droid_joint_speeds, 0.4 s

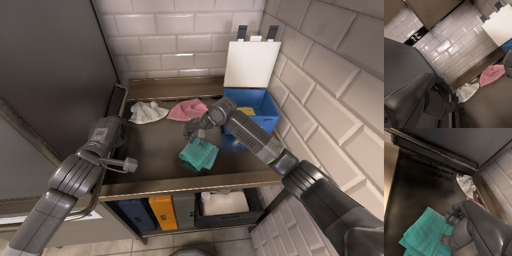R joints 46 22 -45 88 51 -74 -8, 517 -64 933, -4 -5 -100, 63 77 -6, 38, tips 15 21 124, 21 73 125, 4 74 125, -12 74 121, -27 76 109. L joints 13 34 -24 137 -3 -66 40, 463 179 1072, 61 -5 -79, -78 7 -62, 18, tips 15 -30 124, 21 -63 125, 4 -64 125, -12 -64 122, -28 -66 109. Torso joints 383. Base. Head -6 46. Camera 72 -7 1476, 69 -7 -72, -10 -100 0

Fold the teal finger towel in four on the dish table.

[-0.32, 0.21, 0.07, 0.47, -0.07, 0.17, 0.13, 0.60, 0.000, 0.000, 0.000, 0.000, 0.000, 0.000, 0.000, 0.000, 0.000, 0.000, 0.000, 0.000, 0.000, 0.000, 0.000, 0.00, 0.00, 0.00, 0.00, 0.00, 0.00, 0.00, 0.81, 0.000, 0.000, 0.000, 0.000, 0.000, 0.000, 0.000, 0.000, 0.000, 0.000, 0.000, 0.000, 0.000, 0.000, 0.000, 0.000, 0.000, 0.000, 0.000, 0.00, 0.00]
